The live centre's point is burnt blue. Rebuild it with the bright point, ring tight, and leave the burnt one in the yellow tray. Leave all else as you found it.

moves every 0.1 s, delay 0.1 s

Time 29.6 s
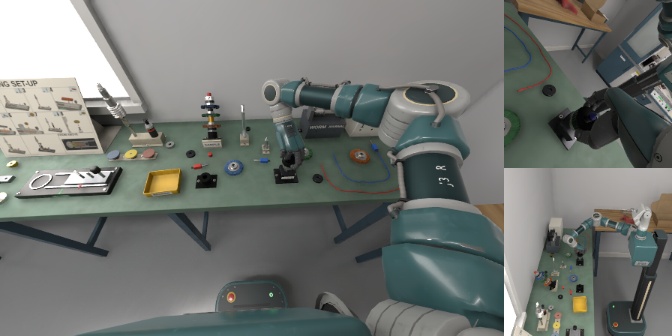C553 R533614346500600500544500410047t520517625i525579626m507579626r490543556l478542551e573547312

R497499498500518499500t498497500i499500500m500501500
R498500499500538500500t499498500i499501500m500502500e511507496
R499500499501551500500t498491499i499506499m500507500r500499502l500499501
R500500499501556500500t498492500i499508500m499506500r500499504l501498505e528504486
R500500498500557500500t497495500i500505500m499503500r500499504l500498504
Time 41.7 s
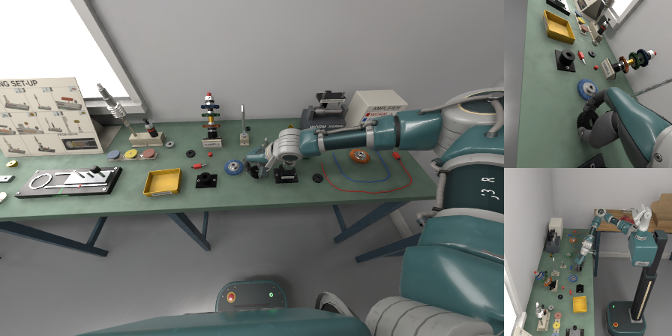C553 R504633343500600500420500560036t515524624i524570624m506580626r490543556l478542551e591547302

R499510499i500502500
Rt500499500i500502500m500502500
Rt500499500i500503500m500502500
Rt500493500i500506501m500506500r500499501l500499501
Rt500484500i500512501m500510500r500499502
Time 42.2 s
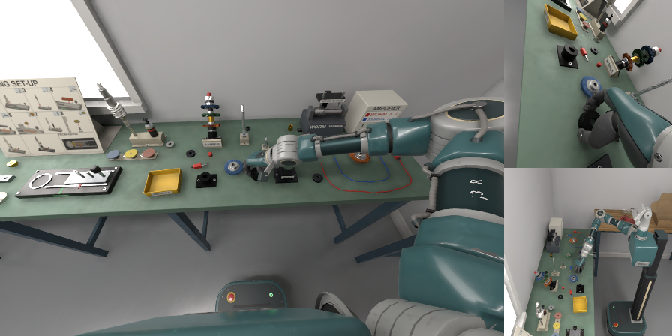C553 R504636343500600500420500561044t515520624i524575625m506584626r490543556l478542551e591549302

R499500499t500486500m500508499r500498506l500499504
R499497499t500492500i500507500m500503499r500499504l501497505
R499485499i500503500m500498499r500499503l501498506
R499469499500501500500t500506500i500497500r500499506l501499505
R499454499500507500500t500507500i500494500m500493500e505473492
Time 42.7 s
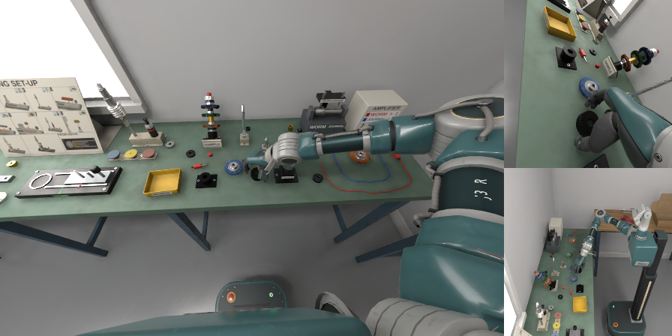C553 R504630343500600500421500561064t515508624i524585625m506590625r490540562l479539558e592545301

R499446499500513499500i500494500m500488500r500500504e505472491
R500443499500516499500t500505500i500495500m500488500e504471490
R502444499500517500500i500495500m500495500e504472488
R512449500500518500500t500504500m500496500
R524458501500517500500i500498500m500498500
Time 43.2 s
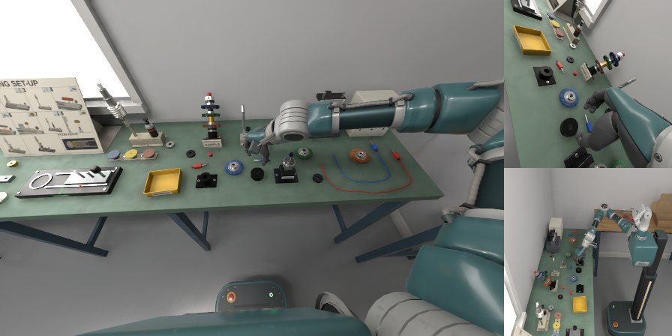C553 R506602343500600500440500580045t515517624i524576625m506578625r490540566l479539559e596531295

R539474503501512500500t501514498i499493499m500492499r500500498l500500499
R549489504501507500500t500502500i500498500m500499500r499500500l500500501
R550499505501505501500t500498500i500501500r500500501e532512466
R544502504501504501500t499494501r500500501l500500501e526511469
R531502502501503500500
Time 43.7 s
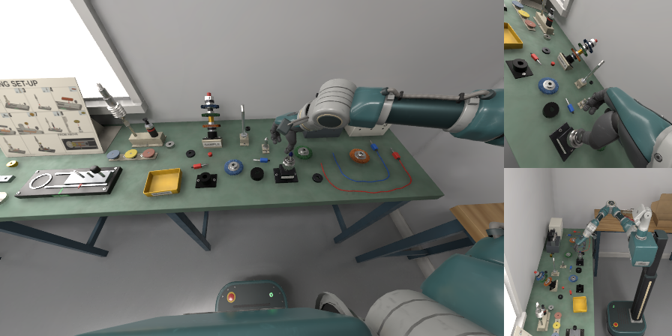C553 R528596346498600502452497588040t515520624i524574625m506575625r490540566l478539560e610533279

R520502501
R509500501
hold
hold
hold
hold
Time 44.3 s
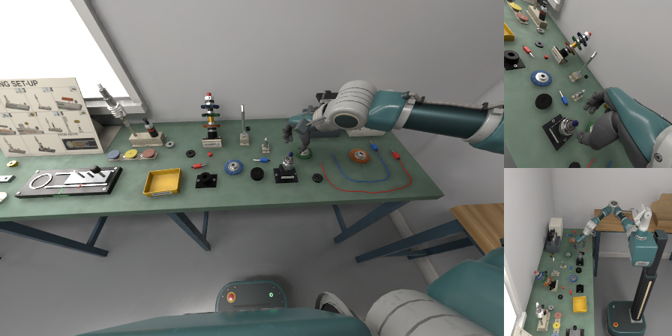C553 R534596346498600503454497589041t515519624i524575625m506575625r490540566l478539560e613535276

R498509498
R498518498
R498524498
R498523498
R498522498501500500500
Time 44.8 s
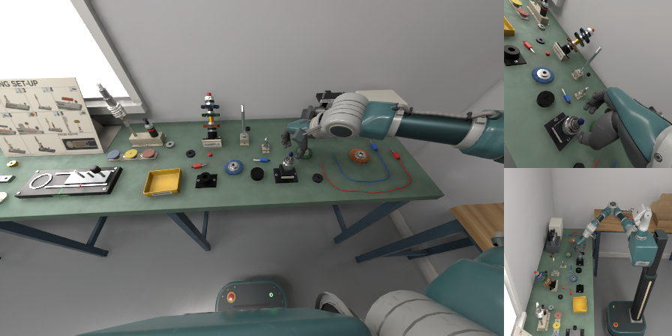C553 R534605346499600502454497589041t515519624i524575625m506575625r490540566l478539560e612538277

R499521498t500503500i500497500m500498500
R499519499t500506500i500495500m500496500
R499516499m500496500e499504503
R499510499t500504500i500495500m500496500e499501502
Rt500504500i500495500m500496500
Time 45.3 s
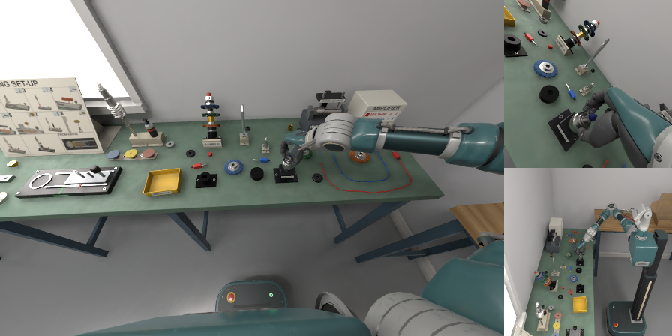C553 R534614346499600503454497588031t515524624i524570625m506571625r490540566l478539560e612541279

Ri500495500m500496500
Rt500504500i500495500m500501500
R499500499t500505500i500499500
Rt500503499i500498499m500498499
Rt501507498i499496498m500496499r500500498l501500498
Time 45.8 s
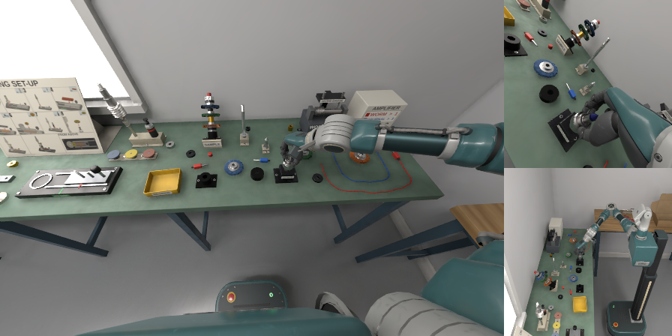C553 R534614346498600503454496589028t515526625i524568626m506570625r490540566l478539560e612541279

Rt501510497i499493498m500494498r500500497
Rt501511498m500494499r500500497l501501497
R499496498t501510498r500500497
R499491498r500500497l501500497
R499483499m500493498r500500497l500500498
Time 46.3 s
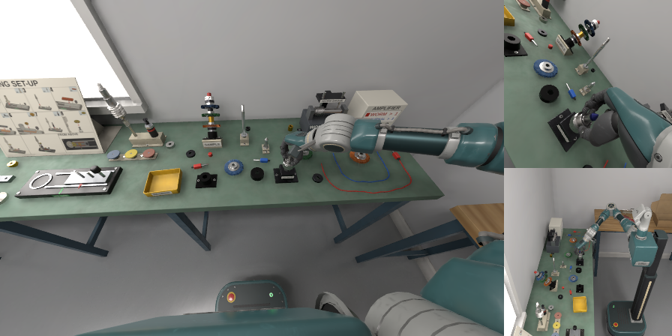C553 R534612346499600503454497589025t515528624i524567625m506569625r490540562l479540556e612541279

R499477499t501510497i499493498r500500497l500500498
R499474499r500500497l500500498
R498473500
R494473507500502500500r500501498l500501498
R490476516500505500500e488484512
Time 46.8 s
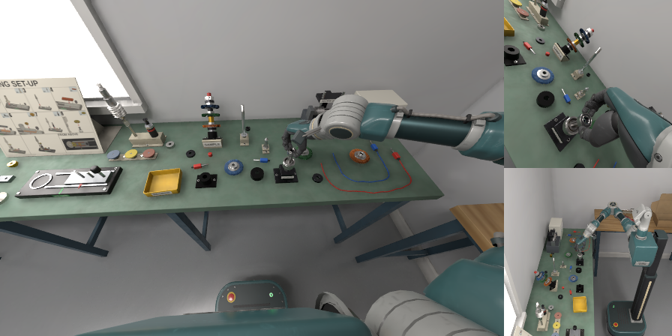C553 R533600347498600503454496589025t515527624i524566625m506568625r490540558l479540553e612537277

R484488530500508500500
R479500540500511499500t502511498i499494499r500501499l500501499
R477508546500513499500
R476508546501513500500e462497538
R477508545501512500500r499501499l500501499e461499535
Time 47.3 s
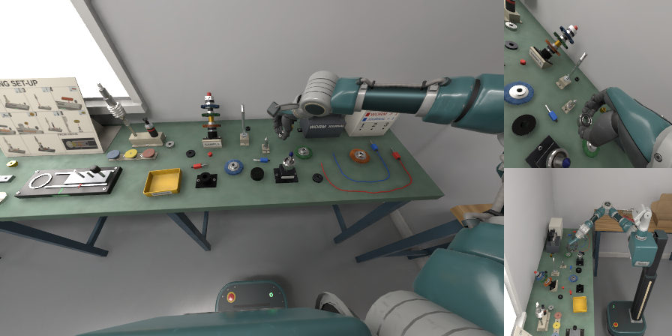C553 R524599367499600502472497596025t515527624i524566625m506568625r490541557l478541552e596531294

R477509543501512500500e460504533
R481515535501510500500e465508527
R486520525501507500500
R494520513501504500500
R498516504
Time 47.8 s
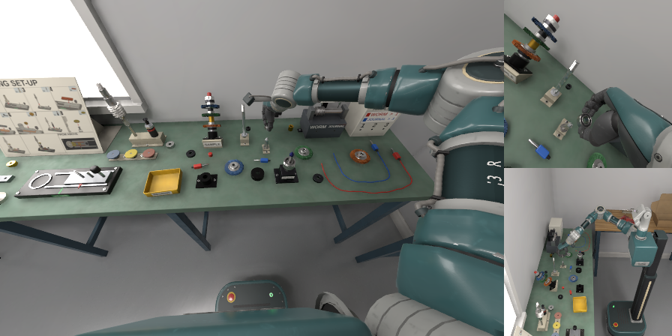C553 R516607383499600502486498599025t515527624i524566625m506568625r490542556l478542551e581535306

R500509499
R499503498
R499500498501500500500
hold
hold
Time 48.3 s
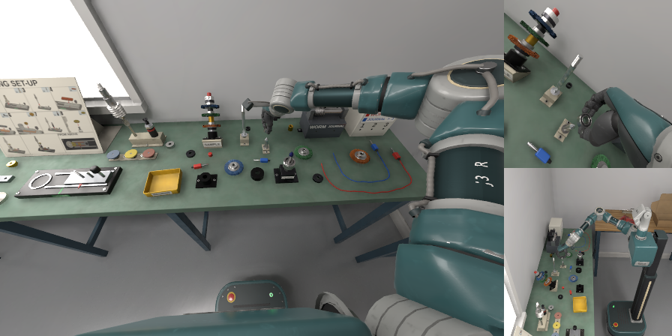C553 R516610383499600503487496599025t515527624i524566625m506568625r490542556l478542551e581536307

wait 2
R498508498
R498516496
R498518496
R499515497
R499513498
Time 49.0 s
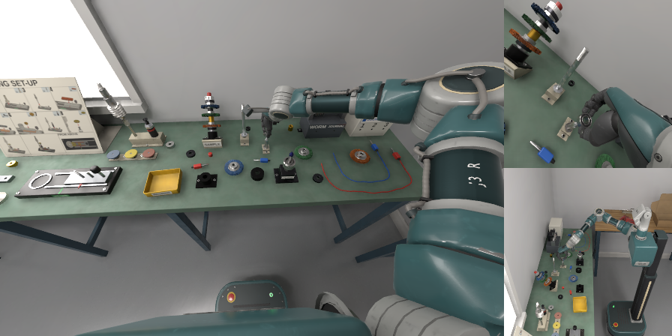C553 R515616382499600503487497599025t515527624i524566625m506568625r490542556l478542551e581540307

R499513498e496504503
R499514498e496505503
R499515499t500511497r500501499
R499518499
R499518499t500508498i499495499m500496498r500501500
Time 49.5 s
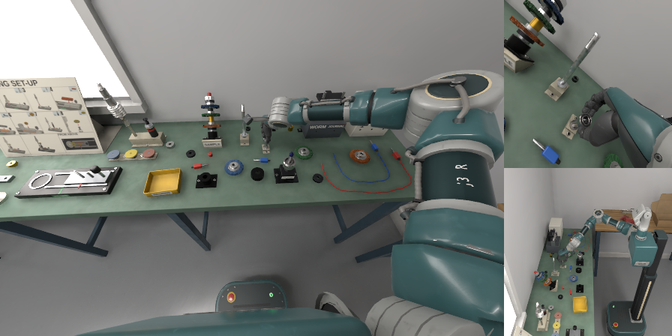C553 R516623382499600503487497599025t515527624i524566625m506568625r490543556l478542551e580544309

R499517498t501503500i500498500m500499500r500500501
R499515498t501500500i500501500m500501500
R499509499t501499500i500502500m500501500r500499500
Rt500498500i500502500m500502500
Rt500498500i500502500m500503500
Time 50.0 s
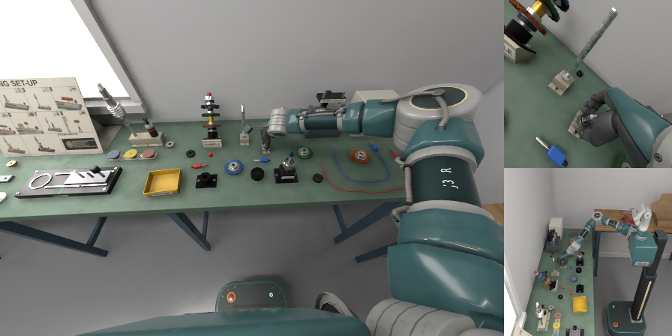C553 R516631382499600503487497599028t515525624i524568626m506569625r490542556l478542551e579548310

Rt500495500i500506500m500506500r500499501l500499501
Rt500494500i500507500r500499502l501497503
Rr500499506l501497504
R499499499r500499505l501499505
R499496499l500500504
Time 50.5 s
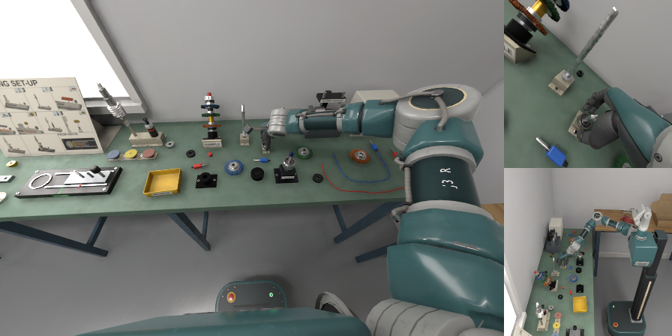C553 R516631382499600503487496599041t515519624i524575626m506575625r490541560l478539554e579548310

R499492499r500500502l500500502
R499484498r500500502l500500502
R500475498t500501500i500499500m500499500r500500502e501485498
R501463496500501500500r500500502l501500502e504478495
R503455493500502500500r500500502e509476491
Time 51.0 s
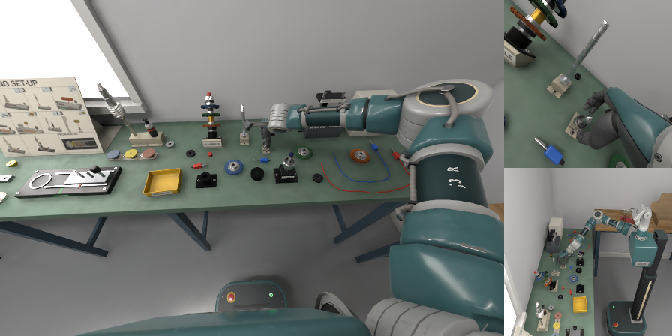C553 R516623382499600504487496599041t515519624i524575626m506575625r490540564l478539558e580541308

R508453486500504499500r500500502e515475486
R512453479500506499500e517475483
R516455474500508500500e520477480
R517459472500509501500e522481478
R516472474500508506500e526491477
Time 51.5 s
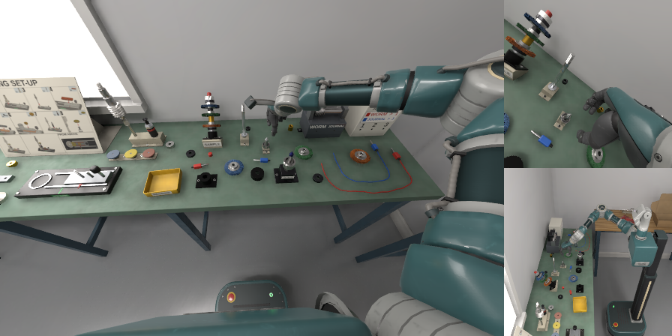C553 R522599373499600504497496600040t515519625i524575626m506575625r490540566l479539559e590529299

R514485477500506512500
R515495480501506516500
R515499480501506518500
R514502478501505518500
R513503478502505518500
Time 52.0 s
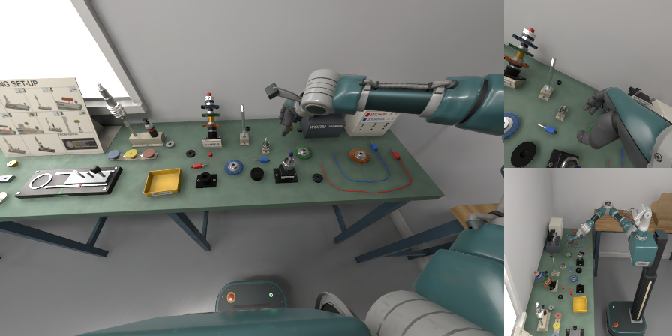C553 R529594362476597507509495599040t515519625i524575626m506575625r490540566l479539559e606535285

R513504478502506518500
R514505478502506518500
R514505478502505518500
R514505478502505518500
R514505478502505518500
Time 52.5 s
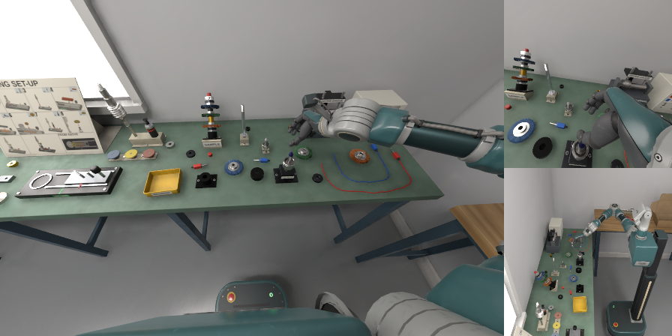C553 R535595352448584514520496598040t515519625i524575626m506575625r490540566l479539559e619547266

R513504478502505518500
R511504481502505516500
R509503484501504513500
R506503489501503509500
R503502493501501505500
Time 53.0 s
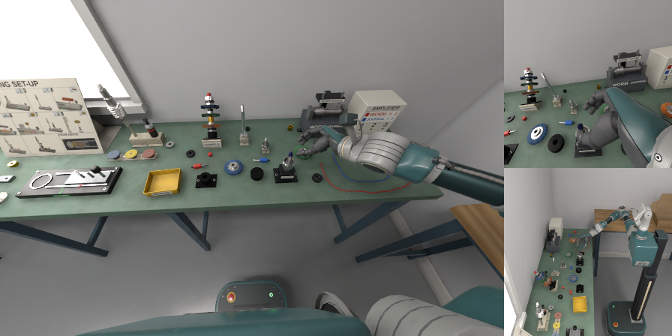C553 R541597343429567522529500596040t515519625i524575626m506575625r490540566l479539559e624554249

R500501496500500502500
hold
hold
hold
hold
R495508503t500505500i500495500m500495500
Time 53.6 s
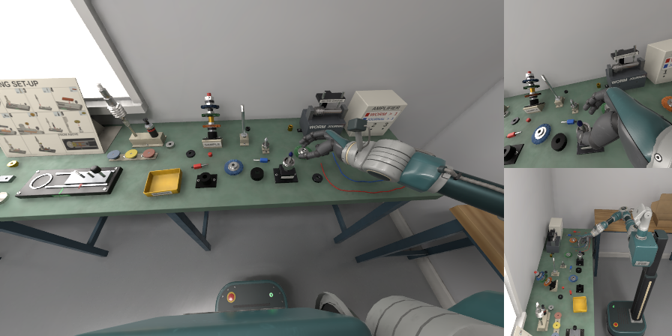C553 R542597342427564522530500596040t515519625i524575626m506575625r490540566l479539559e625554248

R492517506
R488522507t500502500i500498500m500499500
R488521505t500507499i499496499m500497499r500500499l500500499
R487518504501501500500t500504500i500494500m500495500r499500500l500500501
R488514502t500504500m500495500r500500501e497501515
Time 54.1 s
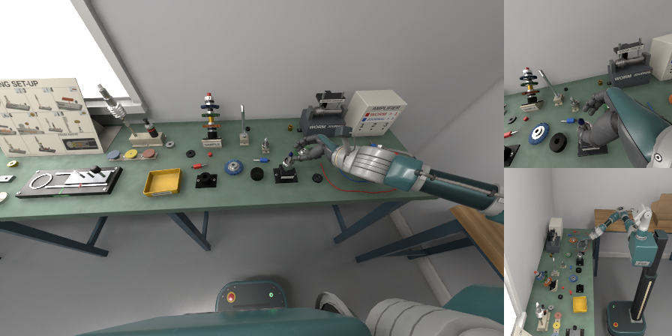C553 R538606345427565522529500596029t515526624i523569625m506570625r490540566l479539559e623555257

R492508501t500503500i500496500m500496500r500500501l500500501e498499510
R497502500500500500500t500504500i500494500m500495500
Rt500504500i500494500
Rt500504500i500494500m500496500
Rt500504500i500494500m500495500
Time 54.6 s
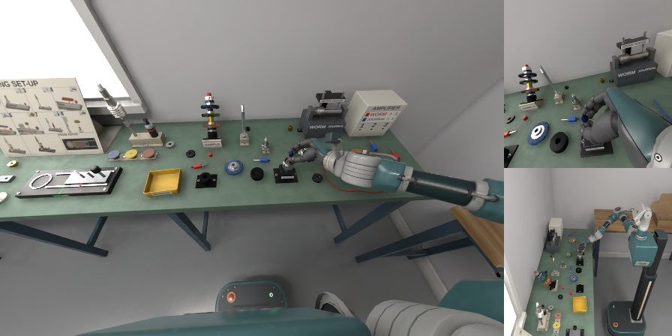C553 R535609346427564523530500595015t515531624i524560626m506562625r490540567l478539560e622555259

Rt500504500i500494500m500495500
Rt500499500i500499499m500495500
Rt500505498i499496498m500499499r500500499
R499498499t501512496i498494498m500497498r500500497l501500498
R499491499t502519494i498491497m499495497l501500497
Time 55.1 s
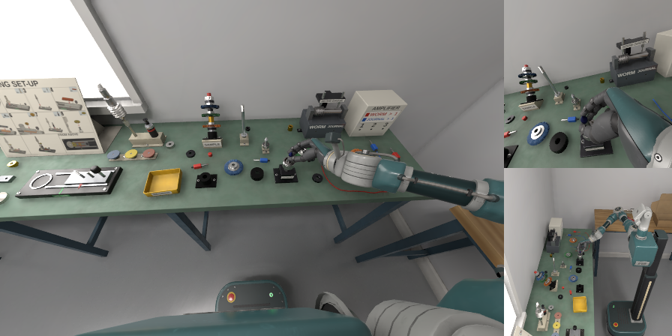C553 R535609346427564523530500595010t515532624i524557625m506558625r490540566l478539560e622554259

R499481499m499493497r500500497
R499474499501498498500i498491496m499492496r500500497l501500497
R496472498502496495500r500500497
R485476498504494491500r500500497l500500498
R472483497506491488500m500493497r500500497l500500498
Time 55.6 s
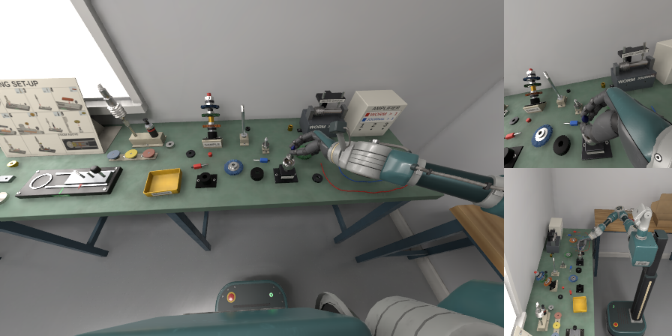C553 R535599346429567522527497596008t515535624i524556625m506558625r490540561l479539556e622551259

R460492496507489487500e487488533
R455499495507489486500r500501497l500501498
R452502495507489485500
R452503494507489485500
R452503494507488486500r500501499l500501498e468487545
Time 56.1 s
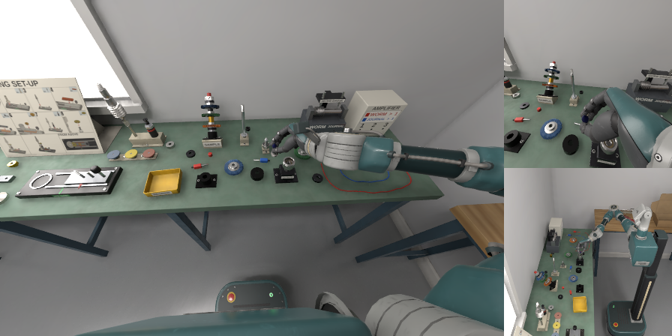C553 R514597344444581518506482598008t515535624i524556625m506558625r490541558l479540553e612546280

R452503494507488486500e464485544
R452502495507489486500e458484543
R452503495507489485500r499501499l500501499e456486540
R452503494507489485500e451485537
R452503494507489486500e447485533
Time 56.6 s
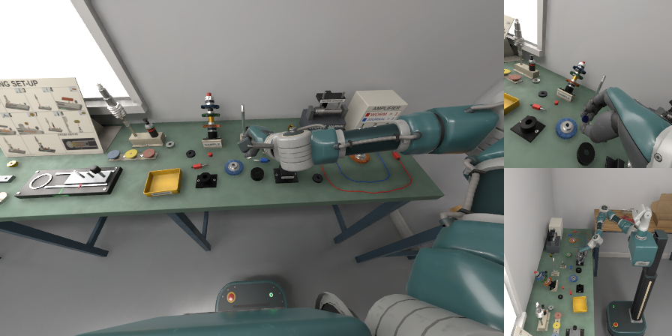C553 R491599342462591519480472594007t515535624i524556625m506558625r490542556l478542551e590537301

R452503494507489486500e445483528
R453504494507489485500e443486524
R452503494508489485500e442485519
R452503494508488486500e441486514
R452504494507488486500e441487509
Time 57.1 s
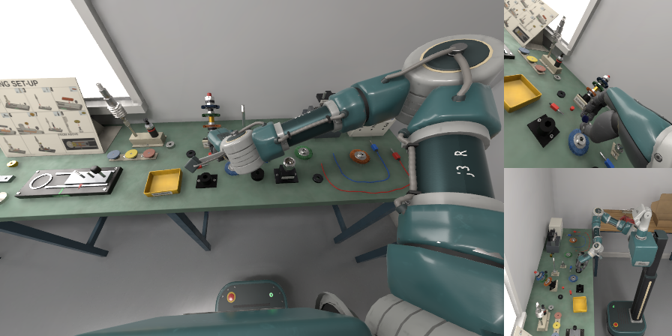C553 R467602339482595525454469584007t515535624i524556625m506558625r490542556l478542551e560529313

R452504494507489486500e441488505
R452504494507489485500e440489500
R452504494507489485500e442494497
R452504493507489486500e450509499
R452504493507489486500e456525502
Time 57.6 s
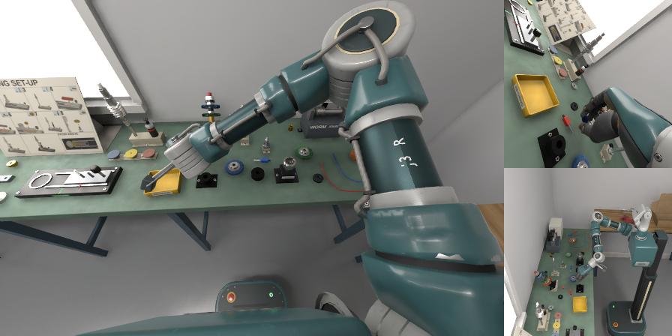C553 R444604337501594535431476569007t515535624i524556625m506558625r490542556l478542551e531526314

R453505493507488486500e462535503
R453505493507488486500e461539500
R454506493507489486500e459536495
R456508493507489486500e460534491
R468515494507489487500e470535492
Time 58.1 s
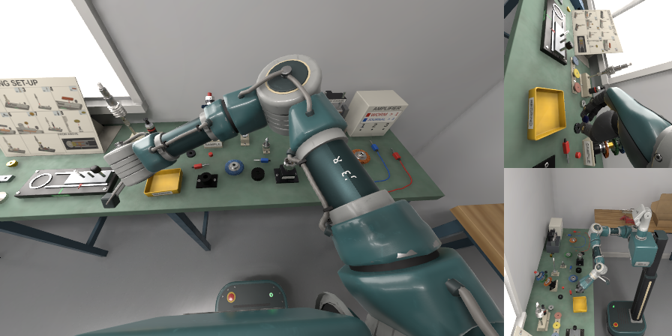C553 R420607334517587547415489551007t515535624i524556625m506558625r490542556l478542551e510544312

R482523496507490488500e481535494
R494524498505492491500
R499519499503495494500
R501509499502497498500e503520501
hold
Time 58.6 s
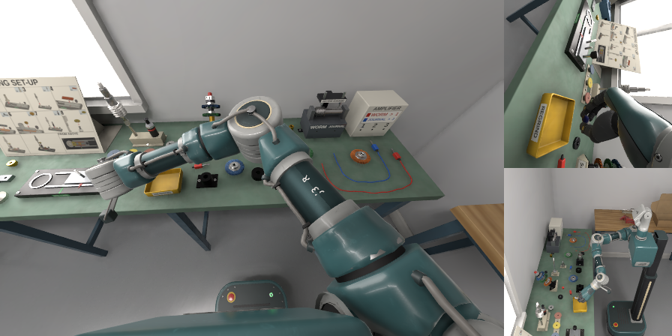C553 R414617334524579556408500539007t515535624i524556625m506558625r490542556l478542551e504556310

hold
hold
R500500498
hold
hold
hold
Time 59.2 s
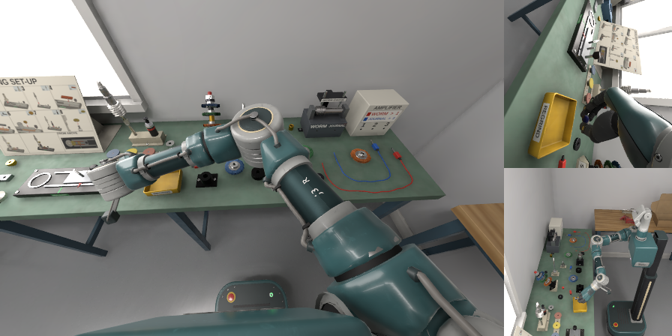C553 R414616334523579557408500538007t515535624i524556625m506558625r490542556l478542551e505557310

R502499499
R503499499
hold
hold
hold
R502511497e503519500
